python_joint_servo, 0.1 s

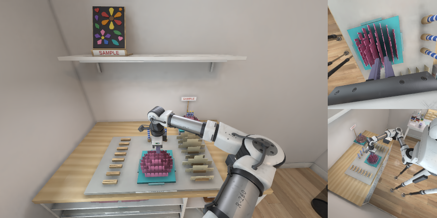R joints 57 101 -85 116 -78 90 -30, 674 12 135, 0 -1 -100, 100 -1 0, 12. Torso joints 643. Base. Camera 261 -3 621, 87 -3 -49, -4 -100 0
arm.servo_j([1.001, 1.757, -1.483, 2.027, -1.367, 1.572, -0.526])
arm.gripper.move(0.012)
torso.move(0.643)
base.move(0.000, 0.000, 0.000)

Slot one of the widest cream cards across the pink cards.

arm.servo_j([1.051, 1.766, -1.461, 1.952, -1.350, 1.605, -0.642])
